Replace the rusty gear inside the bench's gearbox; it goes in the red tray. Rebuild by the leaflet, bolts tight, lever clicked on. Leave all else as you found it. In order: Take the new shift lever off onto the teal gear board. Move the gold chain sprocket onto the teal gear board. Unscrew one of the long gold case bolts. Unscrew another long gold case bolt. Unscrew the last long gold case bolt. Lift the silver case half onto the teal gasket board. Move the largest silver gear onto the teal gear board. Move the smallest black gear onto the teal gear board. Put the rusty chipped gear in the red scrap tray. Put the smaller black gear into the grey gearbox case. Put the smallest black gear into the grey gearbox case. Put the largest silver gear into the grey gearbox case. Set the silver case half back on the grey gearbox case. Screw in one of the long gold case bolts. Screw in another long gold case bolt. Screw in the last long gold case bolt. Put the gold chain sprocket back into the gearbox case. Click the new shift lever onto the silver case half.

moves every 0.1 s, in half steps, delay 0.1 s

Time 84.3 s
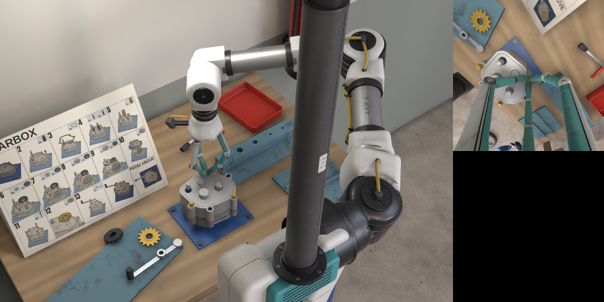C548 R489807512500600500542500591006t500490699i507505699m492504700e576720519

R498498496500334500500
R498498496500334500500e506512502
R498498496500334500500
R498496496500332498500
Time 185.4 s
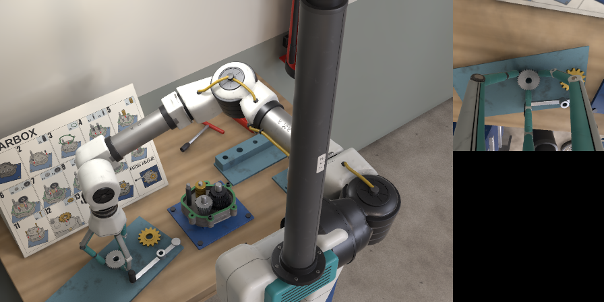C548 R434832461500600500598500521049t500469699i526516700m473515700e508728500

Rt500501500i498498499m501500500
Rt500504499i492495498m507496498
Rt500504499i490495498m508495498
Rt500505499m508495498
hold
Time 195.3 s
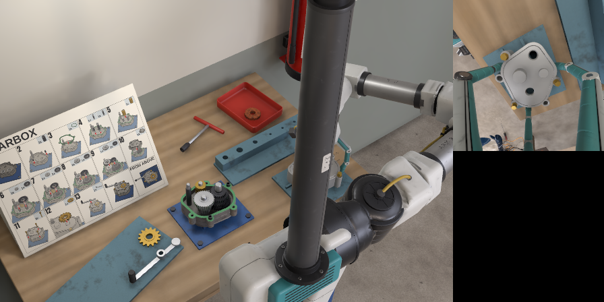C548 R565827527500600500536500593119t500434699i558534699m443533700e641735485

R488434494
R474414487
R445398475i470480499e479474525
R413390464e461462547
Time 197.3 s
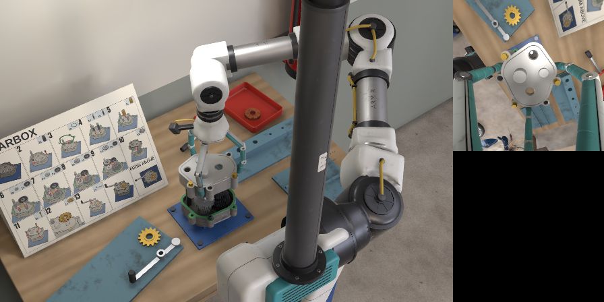C548 R493794498501600500536499593119t500435699i558534700m443533700e578709516

hold
R500508496
R500522494
R500538494
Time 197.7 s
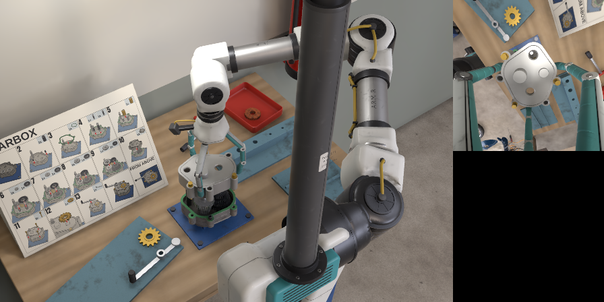C548 R493795498500600500536500593119t500435699i558534700m443533700e578709517

R500546496
R498546496
R498542496
R500534496
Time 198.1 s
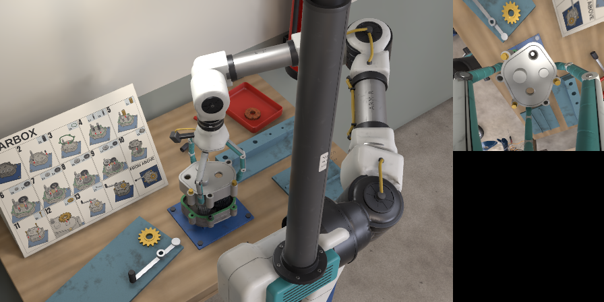C548 R493802498500600500536500593119t500435699i558534700m443533700e578713518

R500528496
R500524496e502510502
R500522496
R500520498
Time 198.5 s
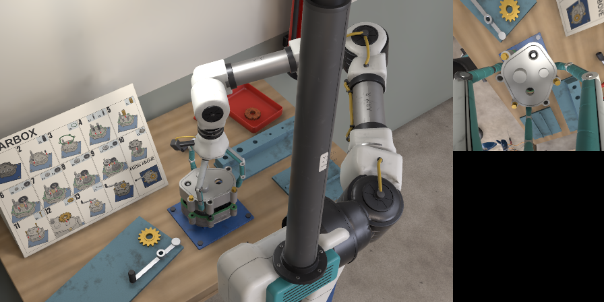C548 R493808498500600500536500593119t500435699i558534700m443533700e577716518

R498520498
R498520498
R498522496t500517500i478486500m521489500
R500516496t500506500i493495500m507496500
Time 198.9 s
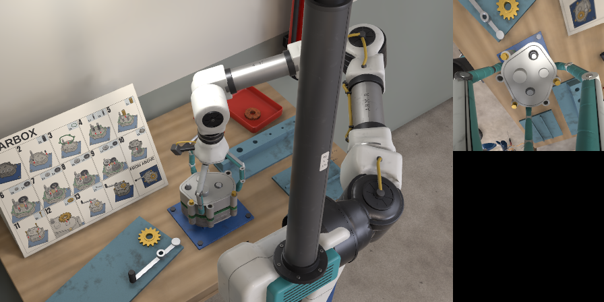C548 R493812498500600500536500593119t500435699i558534700m443533700e576717519

Rt500499500i501500500m499500500
R500500498500500500500t500498500i501500500m499500500
Rt500493500i504503500m495503500
Rt500493500i504503500m494503500
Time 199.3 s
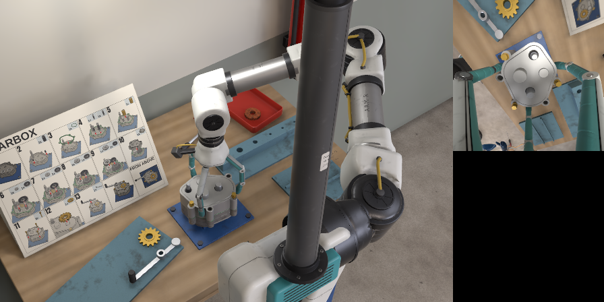C548 R493814498500600500536500593121t500434699i560534699m443534700e576718519

Rt500495500i503502500m496502500
hold
R500498496
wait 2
R498478498
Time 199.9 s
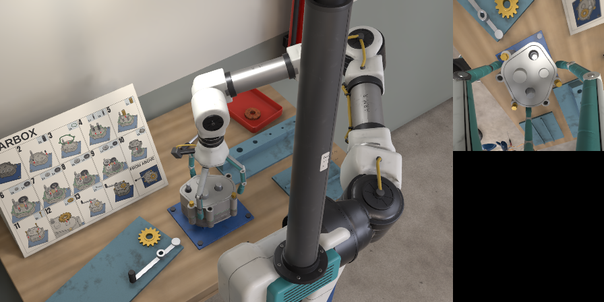C548 R493814498500600500536500593132t500427699i563537699m438536700e576718519

R498456498
R498430498
R500416496500498500500e518462490
R504418494500484500500
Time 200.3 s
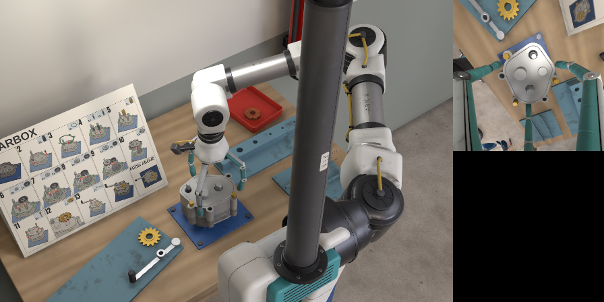C548 R493810498500600500536500593132t500427699i563537699m438536700e576716518

R510428492500466500500t500503500i497498500m501499499
R514446490500448498500t500509500i492496500m506496499
R516464490500436498500t500512500i489494500m510494500
R518478488500428498500t500512500i489494500m511494500
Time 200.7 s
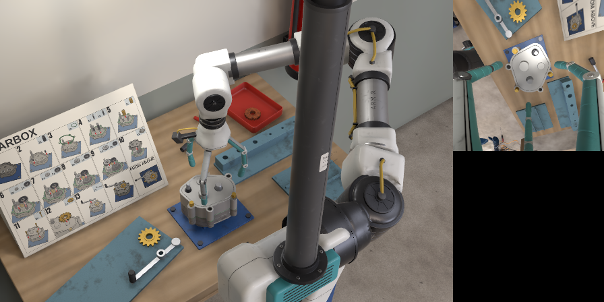C548 R494798498500600500523500597126t500431699i560535699m440535699e579711517

R520488489500422500500t500512500i489494500m511494500e526508497
R520492489500418500500t500512500i489494500m511494500e526506497
R522496489500416500500t500512500i490494500m511494500e528508497
R520496489500414500500t500512500i490493500m511494500e524510497
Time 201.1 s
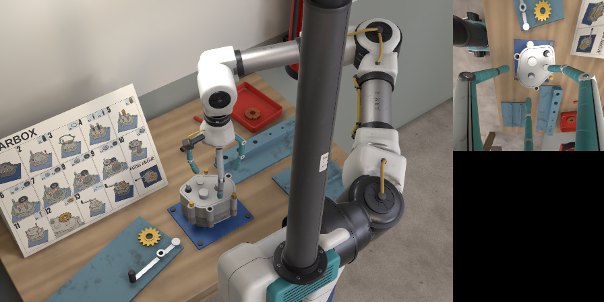C548 R497796496500600500482500598093t500448699i546527699m454527699e582712517

R522498489500414500500t500512500i490494500m510494500e530512497
R522498487500412500500t500512500i490494500m510494500
R522498487500414498500t500512500i490494500m510494500
R522500487500414498500t500512500i490494500m510494500
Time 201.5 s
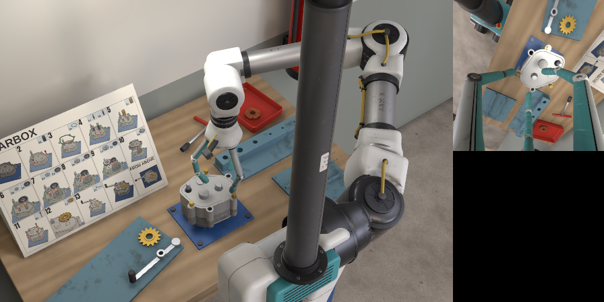C548 R500796495500600500440500580063t500463699i533519699m467519699e586713516

R520502489500416498500t500512500i490494500m510494500
R520508489500420500500t500512500i490494500m510494500e526516497
R518512490500424500500t500510500i490494500m510494500e526512497
R516522490500434500500t500505500i496498500m504498500
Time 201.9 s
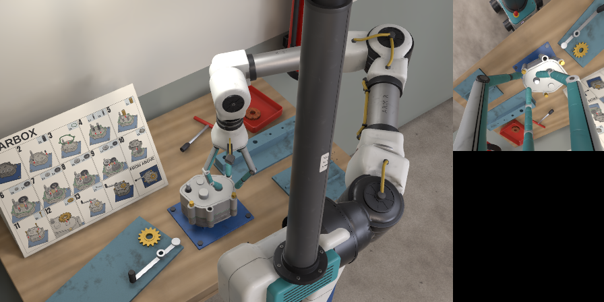C548 R504796493500600500411500545033t500479699i521512699m479512699e589715516

R514532490500448500500t500503500i496498500m504498500
R508536492500466500500t500502499i497499499m503498499
R504532494t500507498i492495497m508495497
R502522496t500499500i500500501m499500500
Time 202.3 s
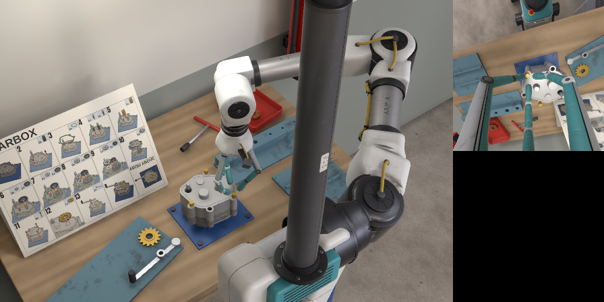C548 R506801492500600500401500516019t500485699i514508699m486508699e591718516

Rt500502499i497498499m503498499
Rt500497502i502501502m498501502
Rt500499501
Rt500498501
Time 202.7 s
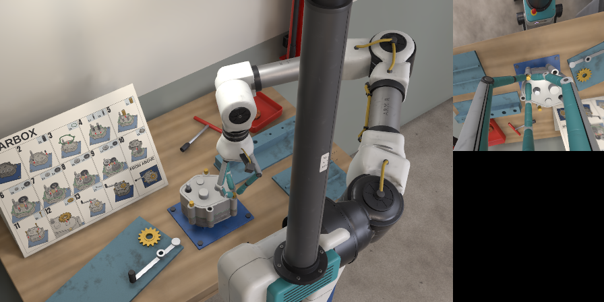C548 R507804492500600500401500513012t500488698i511506698m489506698e591719516

hold
R498498498502498500500
R498502498502492500500
R498508496500484500500
R498516496500486500500
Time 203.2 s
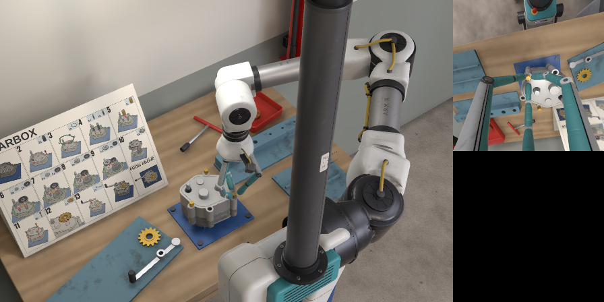C548 R507804492500600500401500510016t500486699i513507700m488507699e591719516

R500518496
R500514498
hold
hold
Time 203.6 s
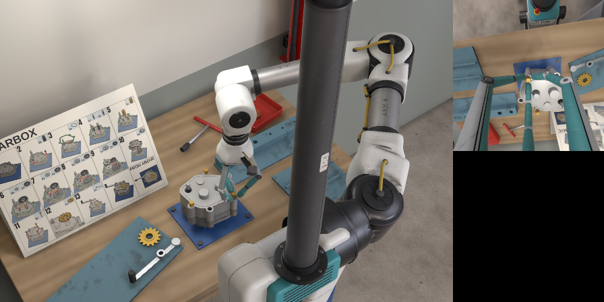C548 R507807492500600500400500505016t500486699i513507700m488507699e591721516

Rt500503500i497498500m502499500
Rt500505500i495497500m504498500
Ri495497500m504498500
Rt500505500i495497500m504498500
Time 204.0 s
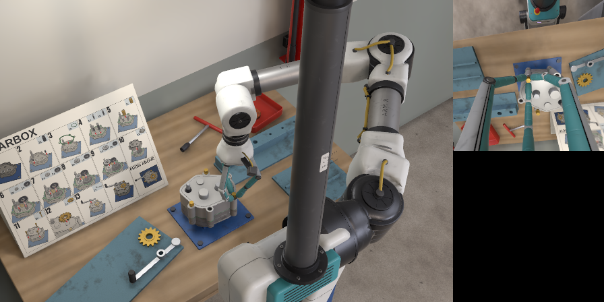C548 R507807492500600500400500505009t500489700i509505700m490506700e591721516

Rt500499500i499500500m501500500
Rt500504498i494497497m505497498
Rt500508497i490494495m509494496
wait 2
R498498498500548500500
R498498498500598500500e502494500
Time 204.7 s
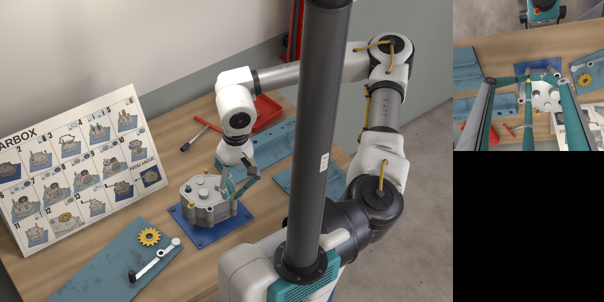C548 R507807492500600500400500505006t500490699i508504699m492505699e591721516

R498498496500640500500
R498498496500658500500
R498498496500664500500e504496500
R500498496500666500500
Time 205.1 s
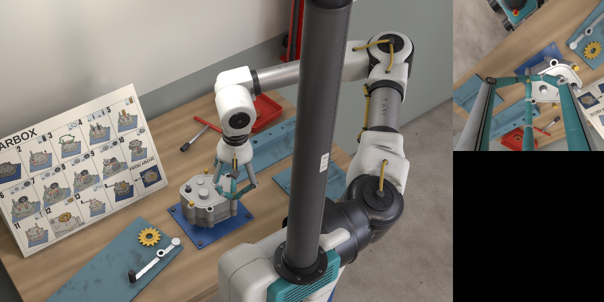C548 R507807492500600500421500561004t500491699i507503699m492504699e590720516

R500498496500666500500e506492496
R500498496500666500500
R498498498500668500500
R498498496500668500500
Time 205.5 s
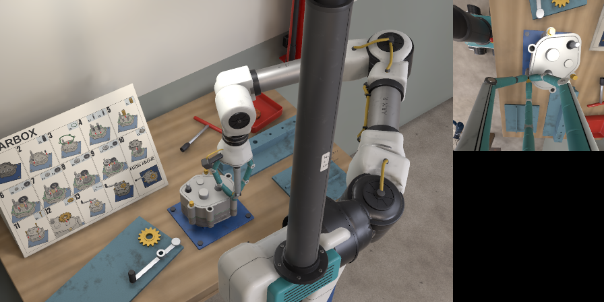C548 R507807492500600500497500600005t500491699i508504699m492506699e590719516

R498498496500668500500
R498498496500666500500e504490496
R500498496502666500500
R498498496502666500500i490496497m507492497e502482496
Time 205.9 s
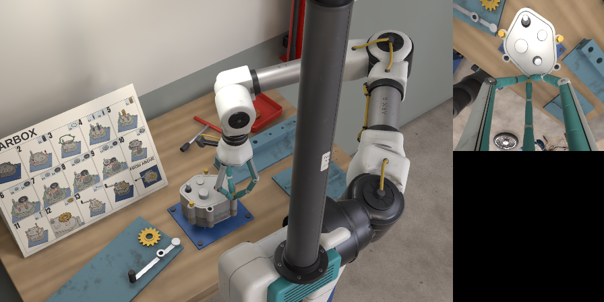C548 R507807492500600500577500564005t500491699i508504699m492506699e590719516

R498498496500666500500
R498498496500668500500
R500498496500668500500e504492496
R498498496500668500500
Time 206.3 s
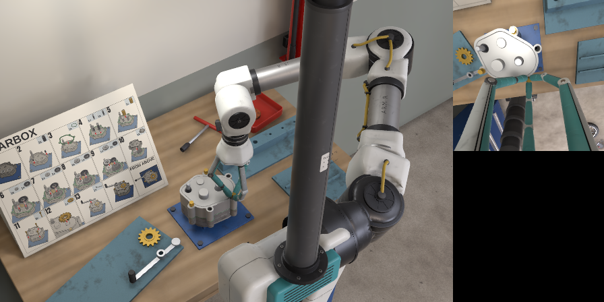C548 R507807492500600500598500481006t500491699i508505700m492506699e590717516

R498498496500666500500
R498500496500666500500e508494498
R498498496500666500500
R498498496500668500500
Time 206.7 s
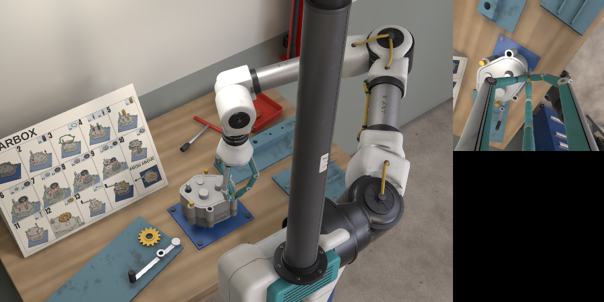C548 R507807492500600500546500411005t500491699i508504700m492505699e590715516

R498498496500668500500e504490496
R498500498500668500500
R498498498500666500500
R498498498500650500500t500505498i492497497m505496497
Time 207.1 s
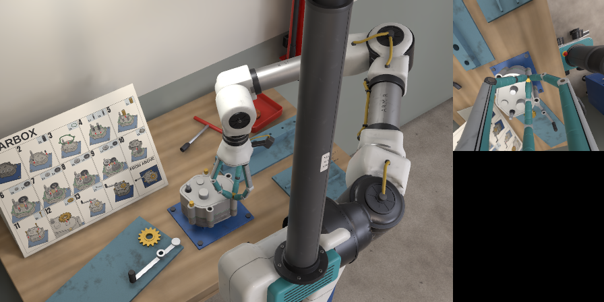C548 R507807492500600500460500409005t500490699i508504700m492504699e589713516

R498498498500568500500t500502499i498499499m502499499e506498498
R498498498500472500500t500499500i501500500m499500500
R498498498502394500500t500499500i501501500m499500500
R498500496502354500500t500498500i501501500m498501500e508508500
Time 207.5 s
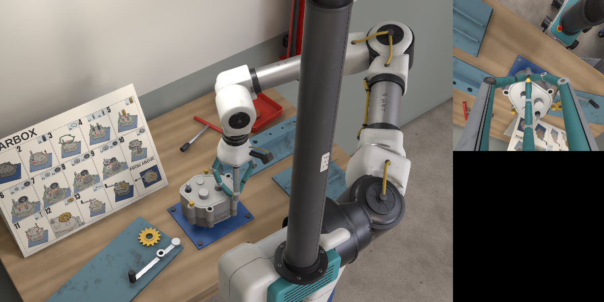C548 R507807492500600500421500439007t500489700i509504700m491505699e589713515

R500498496500340500500t500498500i502501500m498502500
R500498498500336500500t500497500i503501500m497502500
R500498498500334500500e512514500
R500498498502334500500t500499500i502501500
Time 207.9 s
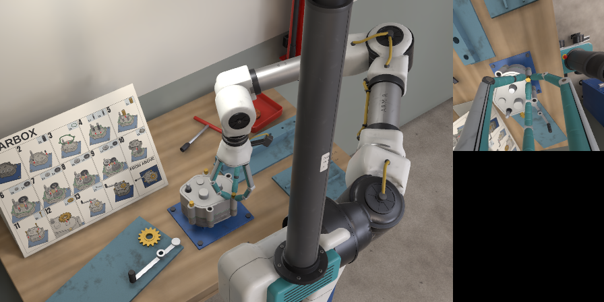C548 R507807492500600500489500401013t500486700i511506700m489506699e589714516

R500498498502332500500
R500498496502334500500i500501500e504510498
R500498496500334500500
R498498496500334500500
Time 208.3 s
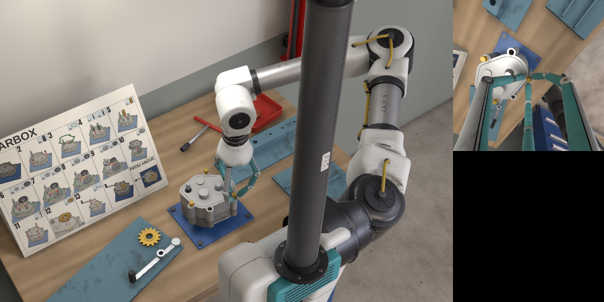C548 R507807492500600500571500429016t500485700i513507700m488507699e590716516

R498496498500332500500e504508498
R498498498500332500500
R500498498500332500500
R500498498500334500500e510510500
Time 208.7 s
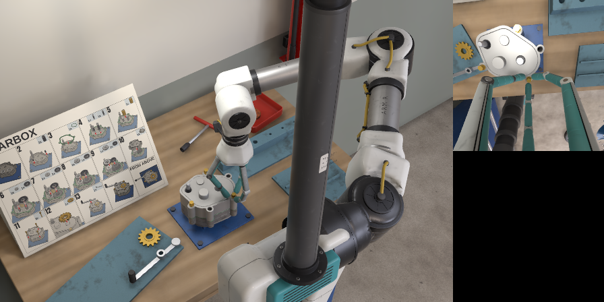C548 R507807492500600500599500511016t500485700i513507700m488507699e590717516

R500498498502334500500
R500498496502334500500
R498498496500332500500e508508498
R498500498500332500500
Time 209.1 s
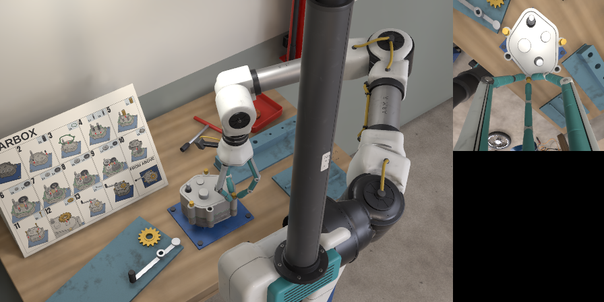C548 R507807492500600500554500584016t500485700i513507700m488507699e590718516

R498496498500334500500
R500496496500334500500t500503500i497498500m502499500e510508500
R500496496500334500500t500505500i495497500m504498500
R500498498500334500500t500505500i495497500e504504500
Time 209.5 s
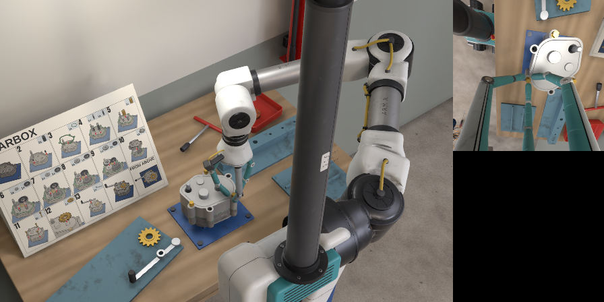C548 R507807492500600500468500595015t500486700i512507700m488507699e590720516

R498498498502332500500t500506500i495497500m500501500
R498498498502340500500t500502499i497498499m502499499
R498498498502382500500t500506497i493496496m507496497
Rt500508496i492495495m509494496
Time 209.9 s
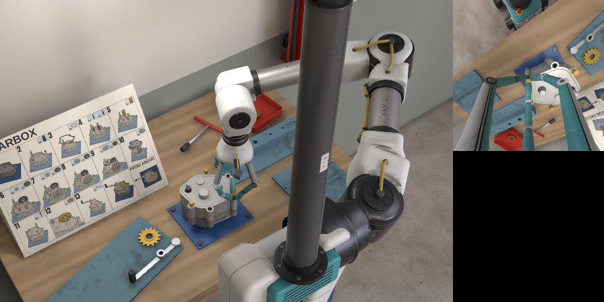C548 R507807492500600500406500534008t500490700i507505700m490506699e590720516

Ri492494496m508496497
R500498498500490500500t500507498
Ri493494497
Rm507496498
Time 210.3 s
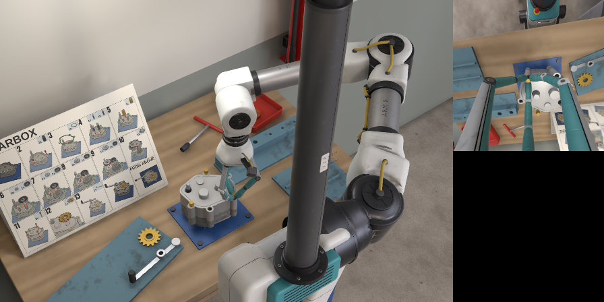C548 R507807492500600500400500506006t500490699i507504699m491505699e591721517

hold
R498496498500508500500
R498498498500550500500e502494498
R498498498500598500500
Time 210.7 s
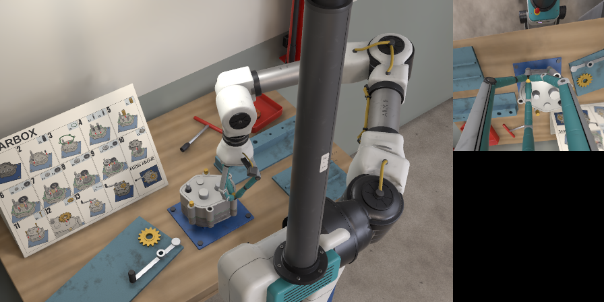C548 R507807492500600500400500506006t500490699i507504699m491505699e591721517

R498498498500636500500
R500498496500656500500e506496498
R500498496500662500500
R500498496500666500500m505494497
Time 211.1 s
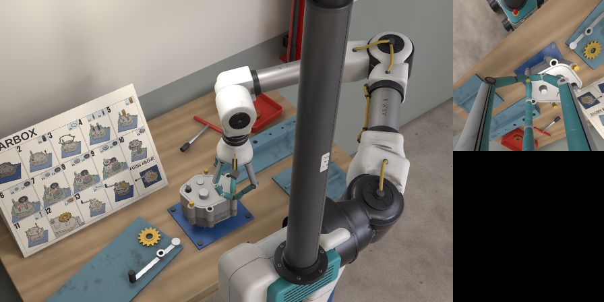C548 R507807492500600500421500561006t500490699i508503699m492506699e590720516

R500498496500666500500
R500498496500668500500
R500498496500668500500
R498498496500668500500
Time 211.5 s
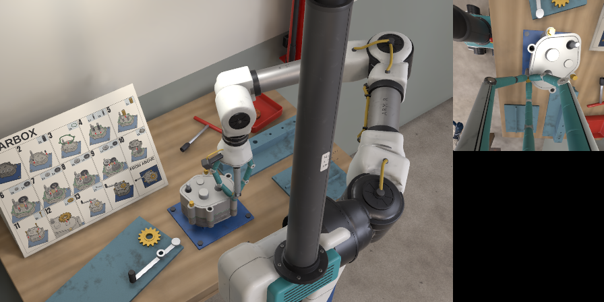C548 R507807492500600500497500600006t500490699i508504699m492506699e590720516

R498498496500666500500
R498498496500666500500t500507498m505492498
R498498496500666500500
R498498496500666500500
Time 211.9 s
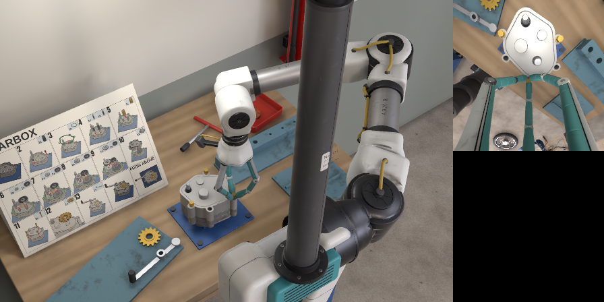C548 R507807493500600500576500564006t500491699i508504699m492506699e590721517

R498498496500668500500
R498498496502668500500
R498498496502668500500
R498498496502666500500
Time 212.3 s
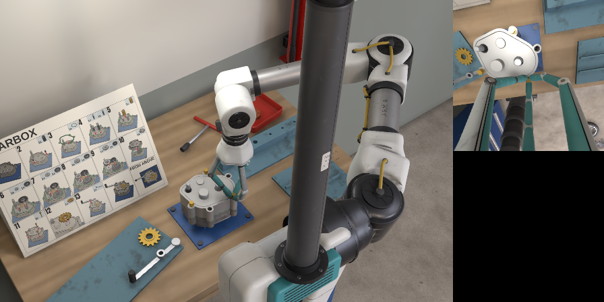C548 R507807493500600500598500480006t500491699i508504699m492506699e590722517

R498498496500666502500
R498498496500666502500
R498498496500666500500
R496498496500668500500i491496497m504492497
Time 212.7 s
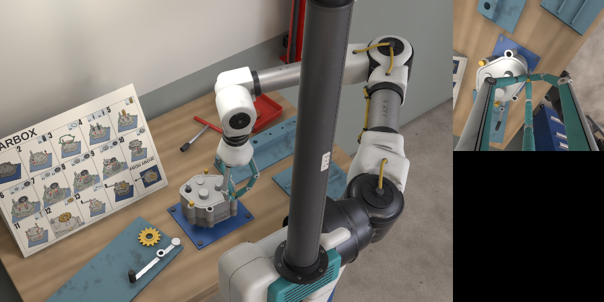C548 R507807492500600500546500411006t500490699i508503699m492505699e591723517

R496498498500668500500
R498498498500668500500
R498498498500666500500
R498498498500650500500t500506498i493497498m503495498
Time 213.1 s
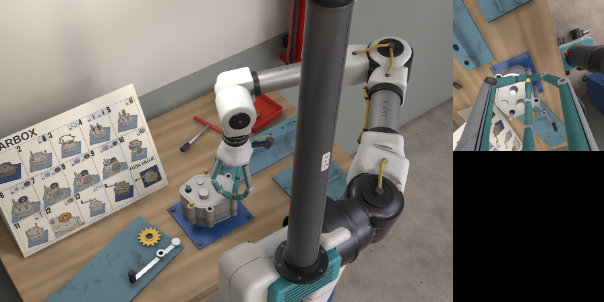C548 R507807492500600500460500409006t500490700i508503699m492504699e591724517

R498498498500568500500t500502499i498499499m501498499
R498498498500472500500t500499500i501500500m500501500
R498498498500394500500t500499500i502501500m499501500
R498498498500354500500t500498500i502501500m499501500
